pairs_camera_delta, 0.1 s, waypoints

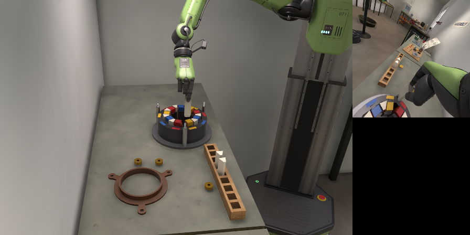R 41 -74 1172, -1 88 47, 5 47 -88, 6, tips 16 32 123, 16 62 125, 6 45 62, -10 43 56. Base. Camera 725, 2 -86 -50

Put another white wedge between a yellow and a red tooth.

position x=-11 y=-5 z=+12 rotation rx=-0.3 ry=-2.2 rz=-0.8 grip=-6 thumb thumb_x=+6 thumb_y=+37 thumb_z=-19 index index_x=+7 index_y=-36 index_z=-20 middle middle_x=+0 middle_y=+0 middle_z=+0 ring ring_x=+0 ring_y=+0 ring_z=+0
